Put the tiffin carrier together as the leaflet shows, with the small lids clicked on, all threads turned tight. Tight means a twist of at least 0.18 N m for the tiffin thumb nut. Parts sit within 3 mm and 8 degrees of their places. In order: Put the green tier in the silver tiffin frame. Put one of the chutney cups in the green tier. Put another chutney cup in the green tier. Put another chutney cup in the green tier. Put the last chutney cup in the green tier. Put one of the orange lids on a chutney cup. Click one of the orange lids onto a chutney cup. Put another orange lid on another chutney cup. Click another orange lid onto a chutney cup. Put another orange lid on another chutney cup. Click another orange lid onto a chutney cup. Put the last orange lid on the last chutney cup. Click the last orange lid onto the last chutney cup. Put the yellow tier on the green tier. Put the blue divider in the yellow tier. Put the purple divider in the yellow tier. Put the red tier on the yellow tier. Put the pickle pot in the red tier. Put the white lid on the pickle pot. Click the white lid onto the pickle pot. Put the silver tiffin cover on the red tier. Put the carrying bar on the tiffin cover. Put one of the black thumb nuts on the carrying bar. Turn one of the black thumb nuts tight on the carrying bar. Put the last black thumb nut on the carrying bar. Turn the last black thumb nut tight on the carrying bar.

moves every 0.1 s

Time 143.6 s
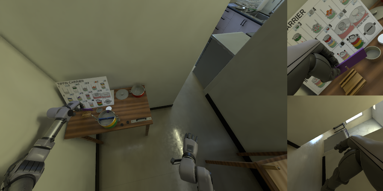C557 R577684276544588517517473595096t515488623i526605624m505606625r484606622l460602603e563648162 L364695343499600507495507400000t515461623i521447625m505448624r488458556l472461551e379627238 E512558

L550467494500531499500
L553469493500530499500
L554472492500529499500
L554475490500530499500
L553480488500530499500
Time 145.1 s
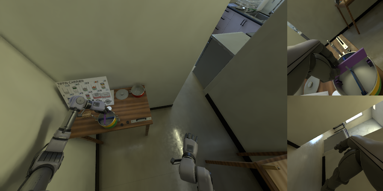C557 R577684276544588517517473595096t515488623i526605624m505606625r484606622l460602603e563648162 L422683329507600501401507488000t515461623i521447625m505448624r488457556l472460551e393636249 E512558

hold
L500500500
hold
L498501498504500498500
L496502497508501497500
L495503497506501498500
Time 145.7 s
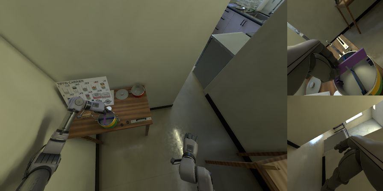C557 R577684276544588517517473595096t515488623i526605624m505606625r484606622l460602603e563648162 L421684329509599507401510490000t515461623i521447625m505448624r488457556l472460551e390635246 E512558

L498503500503501499500
L501503501
L501504500
L500504499
L500504499
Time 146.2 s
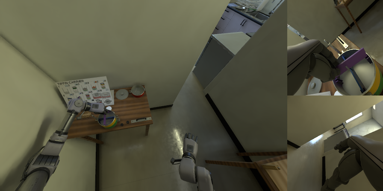C557 R577684276544588517517473595096t515488623i526605624m505606625r484606622l460602603e563648162 L421686329510599509401511491000t515461623i521447625m505448624r488457556l472460551e390635245 E512558

L500504499499500500500
L500504499498500500500
L500504501496500500500
L500505503494501500500
L500505503495501499500
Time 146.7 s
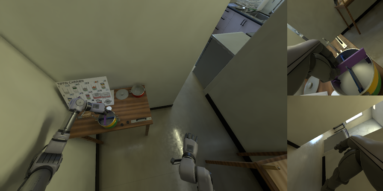C557 R577684276544588517517473595096t515488623i526605624m505606625r484606622l460602603e563648162 L421688329511599504401511491000t515461623i521447625m505448624r488457556l472460551e393636248 E512558

L500504502497501500500
L500505501498500500500
L501506500
L500505500
L500500500
